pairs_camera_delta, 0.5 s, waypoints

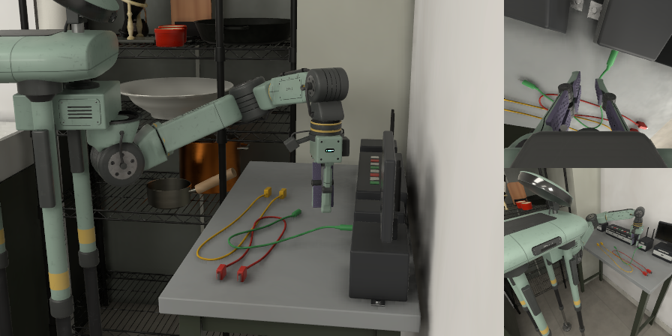R 152 70 1458, 1 96 27, 9 26 -96, 25. Base. Camera 1426, -1 -96 -27

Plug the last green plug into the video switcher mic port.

position x=-31 y=-15 z=+84 rotation rx=-0.4 ry=-41.8 rz=-11.3 | base forward=-1 left=+0 turn_left=+0.0
